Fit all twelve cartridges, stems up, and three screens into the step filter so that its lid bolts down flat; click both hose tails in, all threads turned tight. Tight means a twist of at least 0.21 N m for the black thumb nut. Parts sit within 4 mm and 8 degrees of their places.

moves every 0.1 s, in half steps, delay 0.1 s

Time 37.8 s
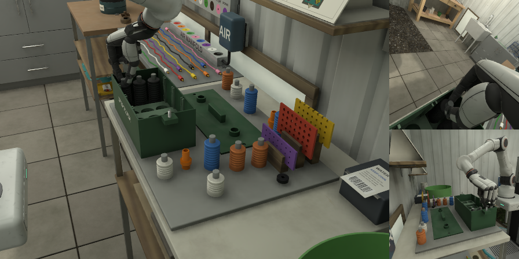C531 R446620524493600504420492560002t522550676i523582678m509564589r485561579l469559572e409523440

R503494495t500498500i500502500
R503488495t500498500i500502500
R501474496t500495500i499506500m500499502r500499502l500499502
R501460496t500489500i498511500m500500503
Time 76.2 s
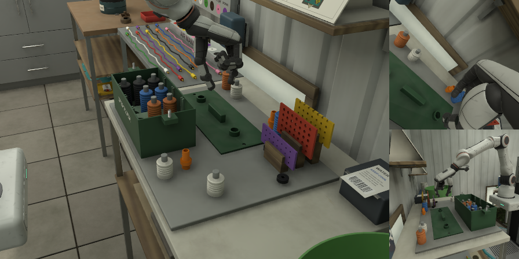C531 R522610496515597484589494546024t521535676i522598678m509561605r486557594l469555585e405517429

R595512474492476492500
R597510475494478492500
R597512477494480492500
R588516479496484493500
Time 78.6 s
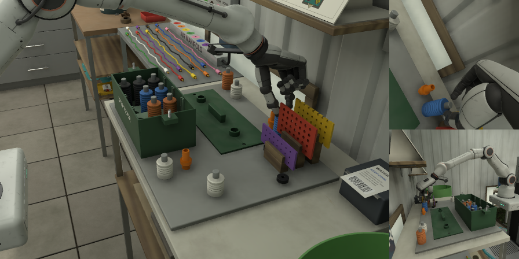C531 R562624486528594480572493569015t521540676i521591678m509561605r486557594l470555585e432536432

Rt500504500i501494500
Rt500504500i501494500
Rt500504500i500494500
Rt500504500i500494500
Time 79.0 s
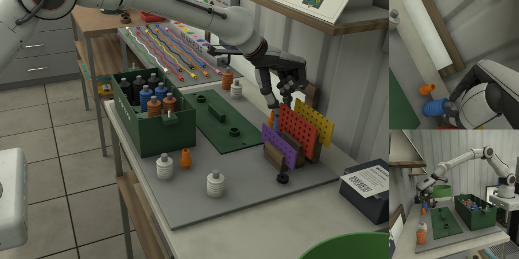C531 R562624486529594480572493569007t521544676i523583679m509562605r486557594l470555585e432536432

Rt500504500i501494500
Rt500504500
Rt500503499i501495498r500500499
Rt500507498i501491497m500500496r500500496l500501497
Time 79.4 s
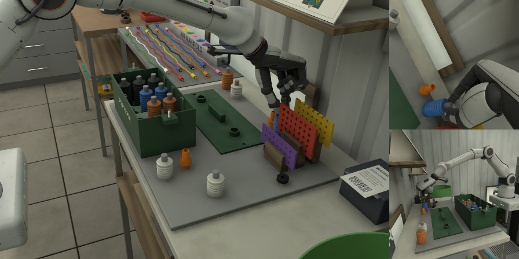C531 R563624486529594480572493569003t522547677i523579679m509562605r486557594l470555585e432536432

Rt501512496i502487495m500499495l501500496
Rr500500496l501501496
R498494500t501513496i502487495m500500495r500500496l501501496
R496484499i502487496m500500495r500500496
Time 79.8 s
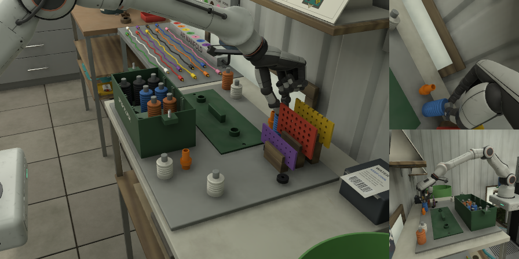C531 R562624486528594480572493569001t521547676i523578678m509561601r486557589l470556580e432536432

R492470500m500500496r500501496l500501497
R474460506500494500500m500500496r500501496l500501497
R452458511500488500500m500500496r500501496l500501497
R428458515500484500500m500500496r500501496l500501497
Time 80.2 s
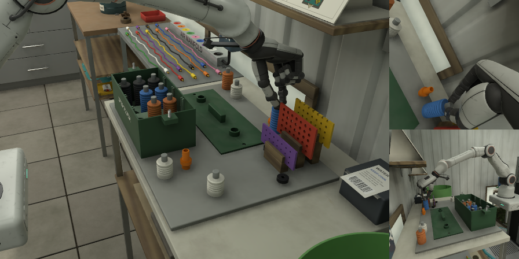C531 R559618487529594481570493571001t521547676i523578679m509561595r486558584l470558576e430533432

R413458518500480502500m500501496l500501497
R405458518500476502500t502513497r499502498
R405458516501472502500
R408454514501468502500m500502499r499502498
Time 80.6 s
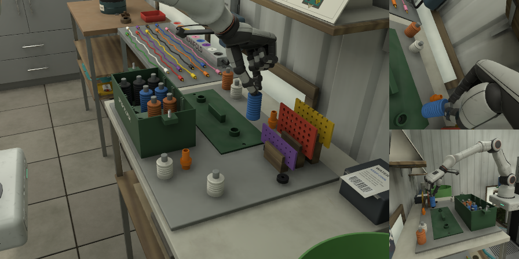C531 R540609491533593486557492582002t521547676i523578679m509562590r486559581l469559573e417523428

R413452511499466504500
R418452508499464504500
R420454507501464504500
R416452508501464504500
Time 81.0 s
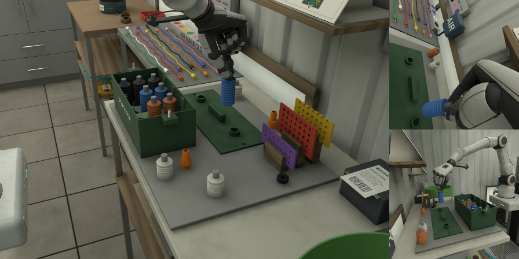C531 R522600495536593494535493594003t522547677i523578679m509564589r485561580l469559572e404515422

R413454511501464504500
R410458513501462504500
R408464512501462504500
R404470511499464504500
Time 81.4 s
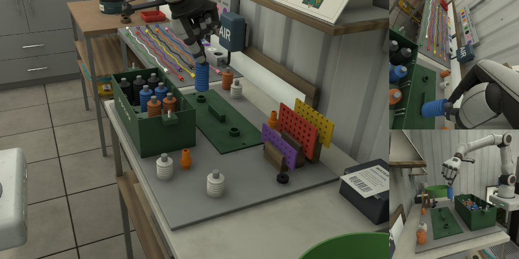C531 R503590498536593504508492599003t522547677i523578679m509564589r485561580l469559572e393511417

R403476511499464504500
R399484510499464504500
R397490509499466504500
R395496509499468504500
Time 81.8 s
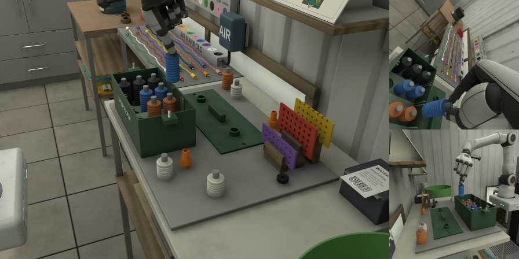C531 R482586502534593513482493598003t522547677i523578679m509564589r485561580l469559572e384509413

R397502509501472504500
R405510509499478504500
R415514510499484504500
R436516507
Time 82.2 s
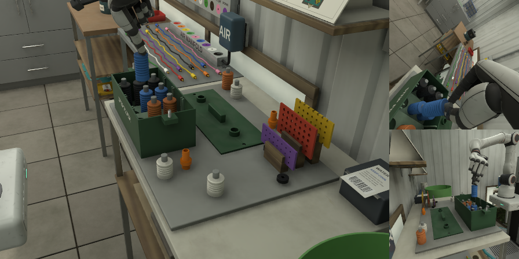C531 R460587505531593519464493593003t522547677i523578679m509564589r485561580l469559572e374508408

R462514503
R481508501
hold
hold
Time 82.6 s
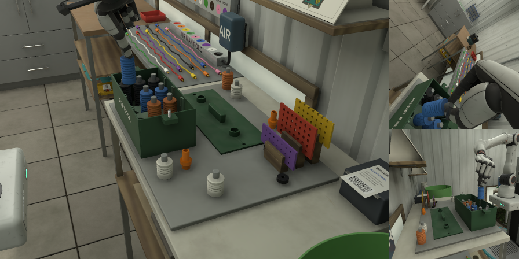C531 R453590506529594519462493592003t522547677i523578679m509564589r485561580l469559572e370508405

R500498498500498502500
hold
hold
hold
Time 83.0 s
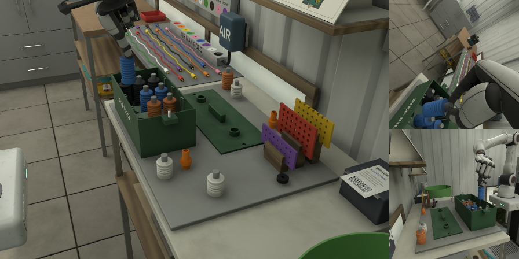C531 R453590506528594519461493592003t522547677i523578679m509564589r485561580l469559572e371508405

hold
R501498496
R503498497
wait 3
R498514500
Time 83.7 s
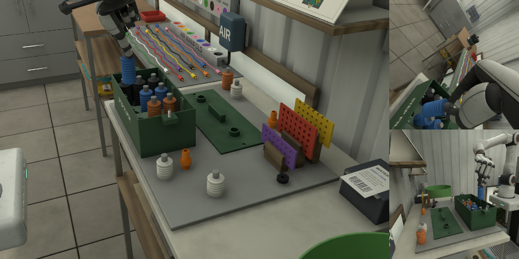C531 R453590506528594519461493592003t522547677i523578679m509564589r485561580l469559572e371508405

R498532501
R498554501
R498568500
R499578498
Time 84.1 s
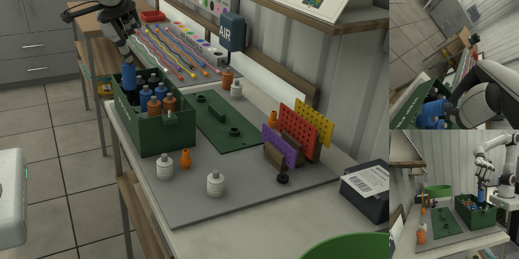C531 R453597506528594519462493592003t522547677i523578679m509564589r485561580l469559572e373508407

R499578498
R499566498
R499550498
R499532498500500498500
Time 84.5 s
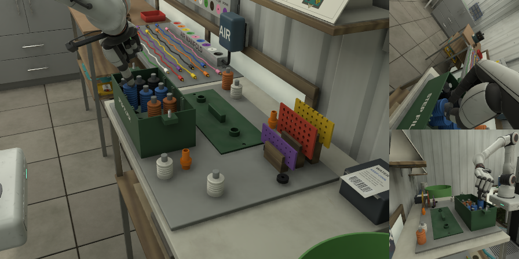C531 R453613506528594519461493592003t522547677i523578679m509564589r485561580l469559572e378509410

R499524496
R499512498
hold
R499498498
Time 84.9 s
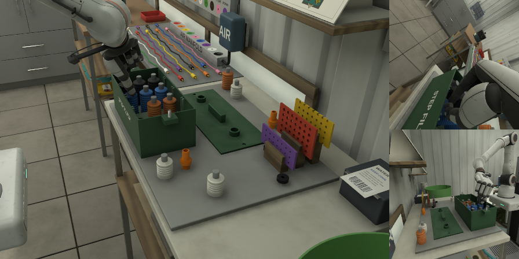C531 R453619506529594519462493592003t522547677i523578679m509564589r485561580l469559572e380509412

hold
Rt502510497i502490497
R500500498t501503499i501497499
Rt500499500i500501500
Rt500499500
R500498498t500498500i499502500
R501496496t500498500i499502500
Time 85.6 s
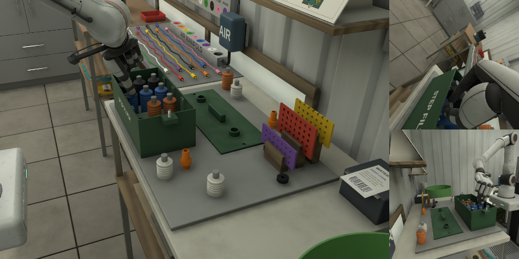C531 R453619506529594519461493592005t522546677i523580679m509564589r485561580l469559572e380509412

R501490496t500495500i499507500m500499502r500499502l500499502
R499476496t500490500i499514499m500501505r501496504
R501462496t500488500i499516499m500499507r500498508l501497507
R505458489500504502500t500492500m499498511r500499506l501499505
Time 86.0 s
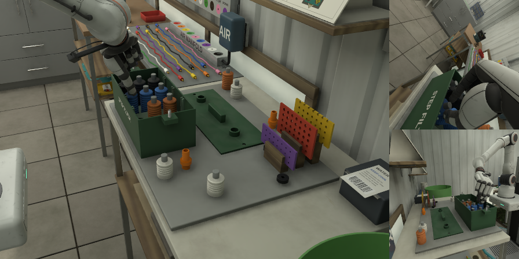C531 R453617506529594519461493592014t522540677i522587678m510564592r486559582l468558574e379509411

R508464477499506504500t500498500r500500504l501499503
R517474455497512505500t500502500m500500503r500500503l500500502
R527482433496518507500m500500503r500500503l500500502
R534488414498522510500m500500503r500500503l501500502
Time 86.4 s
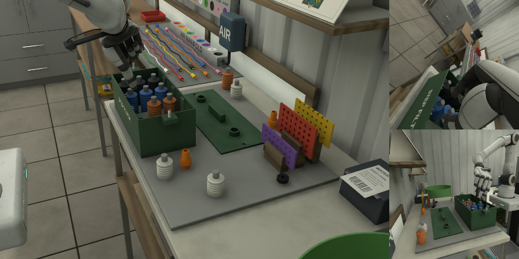C531 R455609501528595517466493594026t522533677i522599678m509562602r486558588l469556579e375508408

R538492404497526512500r500500503l501500502
R539496401497528512500m500500502r500500503l501500502
R539498401495530511500l500500503
R541502401495530513500
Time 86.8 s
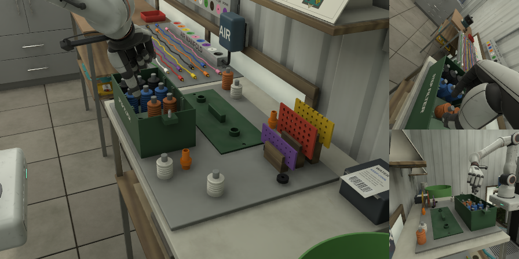C531 R463608481522597512485491598024t522535677i522599678m509562605r486558592l470556582e370508405

R543504403497530514500l500499502
R545508402497530512500l501499501
R545510404499528512500
R544518408499526512500
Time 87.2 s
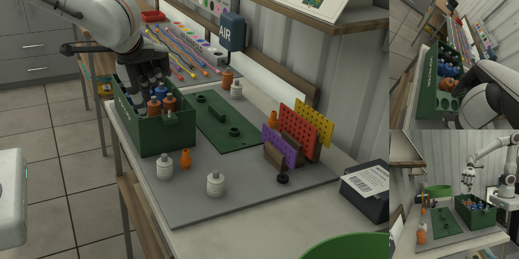C531 R471608459515599507508492599024t522535677i522598678m509562605r486558593l469555585e370508406

R545524412498524510500
R536530437498522508500
R529536460498520508500
R520548486500518506500
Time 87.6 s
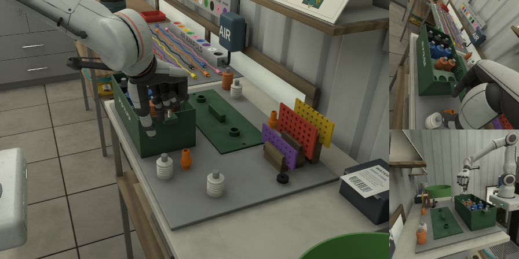C531 R480613441508599507526492596024t522535677i522598678m509562605r486558594l470555585e378508407

R513554505501516504500
R506548508499512504500
R506536501
R502518499
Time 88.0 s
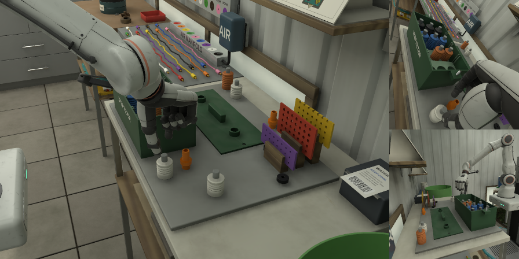C531 R483624440503600507538493592024t522535677i522598678m509562605r486558594l470555585e385509406

R500506498
hold
hold
hold
hold
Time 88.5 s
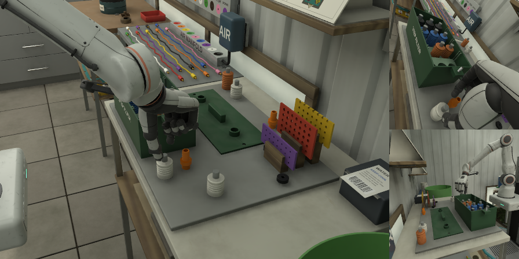C531 R484627440503600506538493592024t522535677i522598678m509562605r486558594l470555585e387509406

R498498501
hold
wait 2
R500512500t500505500i500496500
R500524498502500500500
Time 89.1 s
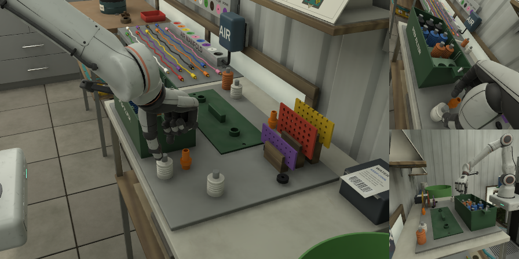C531 R483626440503600506538493592024t522535677i522598678m509562605r486558594l470555585e386509406

R499528498t500505500i500496500
R499522498t500504500i500496500
R498512500t500504500i500496500
Rt500504500i500495500
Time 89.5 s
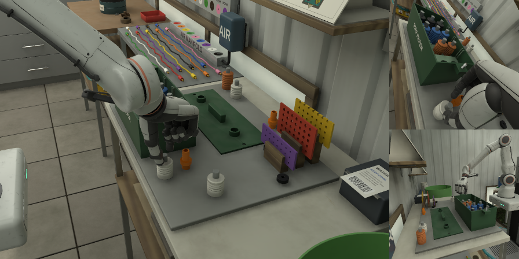C531 R484632440503600507538492592016t522541677i522594678m509562606r486558594l470555585e390510406

Rt500504500i500495500
Rt499504500i500495500
Rt499504500i500495500
Rt499504500i500495500
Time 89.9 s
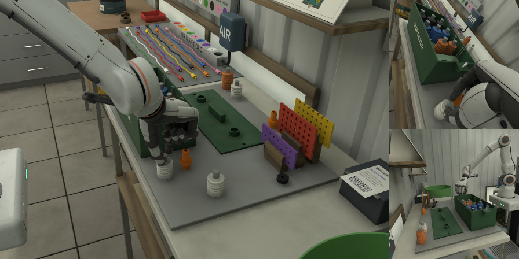C531 R484632440503600507538492592008t522546677i522588678m509562606r486558594l470555585e390510406

Rt500505500i500495500
Rt500505500i500495500
Rt500501499i500498499
Rt501505498i501494498m500500498r500500499l500500498
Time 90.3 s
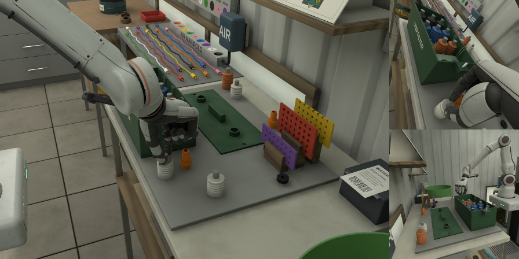C531 R484632440503600507538492592002t521550677i522583679m509562606r486558594l470555585e390510406

Rt502510496i502490496m500499495r500500496l501500496
Rt502513496i502489496
R500496500m500500495r500500496l501501496
R500486500m500500495r500500496l501501496
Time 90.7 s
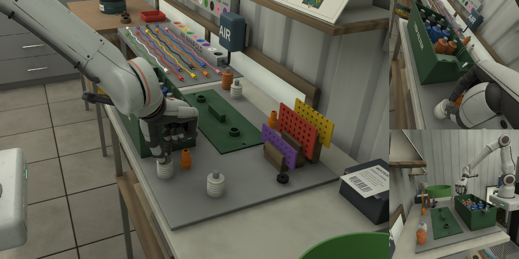C531 R484632440503600507538492592000t521550676i523581678m509561602r486557590l470555581e390510406

R498470500r500500496
R493450502m500500496r500501496l500501497
R487432509500502500500m500500496r500501496l500501497
R481420518500506500500
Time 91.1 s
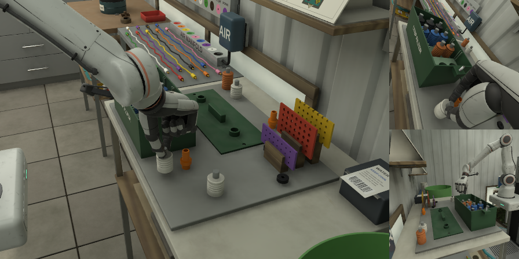C531 R483626441503600507538492592000t521550676i523581677m509561596r486557586l470557577e386509406

R475414525500508500500m500500496r499501496l500501497
R473414534500508500500
R474416545500508502500m500501497r499502498l500501498
R482428557500510502500
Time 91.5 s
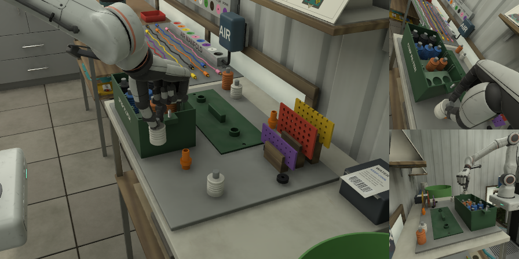C531 R478608446505600507543492590000t521550676i523581677m509562592r486559581l469558573e370508407

R490442564500510500500m500502498r500502499l500501499
R500464568500508500500
R507480570502508500500
R517500566502508500500
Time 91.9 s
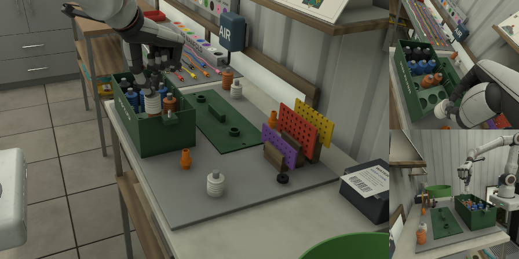C531 R476595460504600505549493587001t521550676i523581678m510564589r486560580l469559572e363509405

R524512562502506499500
R518520546
R509516531
R502510515
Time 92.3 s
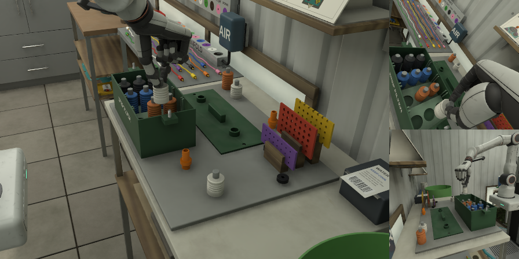C531 R480597473504600505553494585001t521550676i523581678m510564589r486561580l469559572e370508406

hold
hold
hold
hold
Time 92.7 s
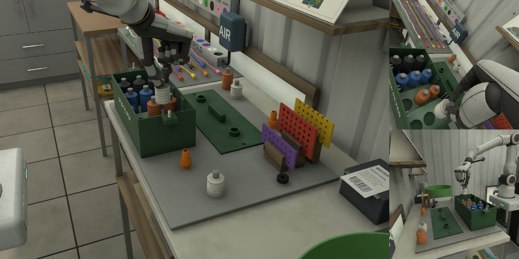C531 R480599475504600506553493584001t521550676i523581678m510564589r486561580l469559572e371508406

hold
R499498496
hold
hold
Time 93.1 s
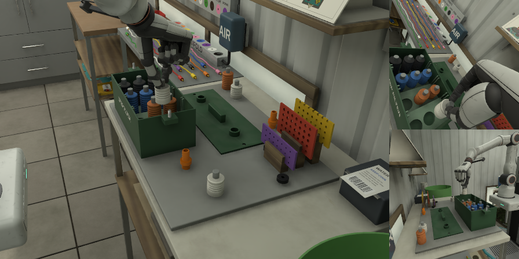C531 R480599475505600506553492584001t521550676i523581678m510564589r486561580l469559572e371508406

hold
R500516498499500504500
R500536498499500506500
R500556498
R498568500500500502500
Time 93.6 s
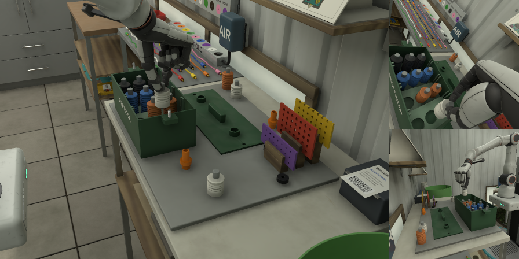C531 R480602475502600505553494585001t521550676i523581678m510564589r486561580l469559572e373508407

R499566498
R500552498
R499536498
R499524498
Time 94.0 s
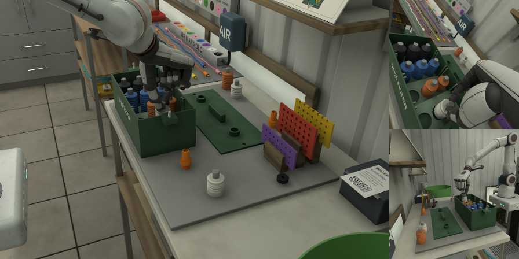C531 R480616475501600505553495585001t521550676i523581678m510564589r486561580l469559572e379509409

R499512498
hold
hold
R500502500t502509498i501493498
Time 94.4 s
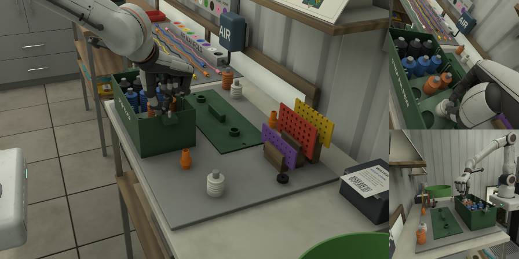C531 R480620475501600505553495585001t521550676i523581677m510564589r486561580l469559572e381509409

Rt500503499i500497499
Rt500499500i500501500
R498500500t500499500i500501500
R498498500t500498500i500502500
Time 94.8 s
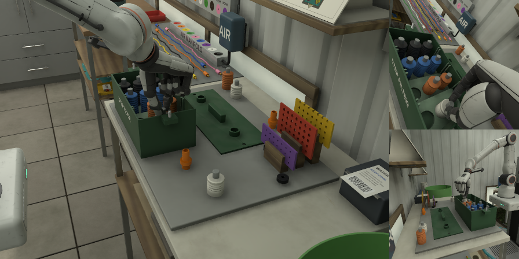C531 R480620475501600505553495584003t521549676i523582678m510564589r486561580l469559572e381509410

R500490498t500498500i500503500
R500476498t500494500i499506500m500499502r500499502l500499502
R500462500t500489500i498512500m500501505r500498506
R504458509t501489500i499512500m499500507r500498505l501497507
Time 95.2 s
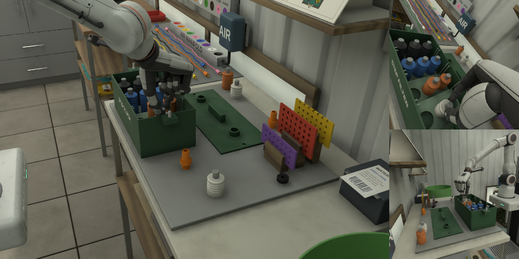C531 R480617475501600505553495584008t521546676i523586678m510564590r486560580l469559573e380509409

R511460523500502500500t500493500m500496508r500498509l501499504
R524470545500506500500t500497500m499498509r500499507l501498507
R535478566500508498500m500499507r500499506l501499506
R543486583502508499500m500502505l501499505
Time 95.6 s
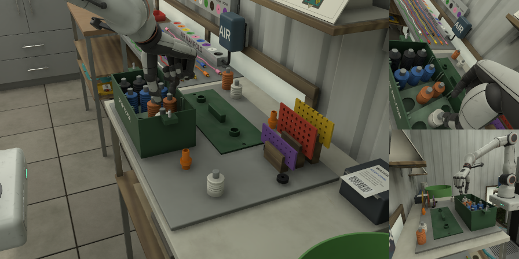C531 R483609480502600505555495583023t521535676i522598678m509561600r486557590l469557579e380509410

R546492588503508497500m500501503r500500502
R551498595503510497500
R549502593503512497500
R551506595505512495500m500500501
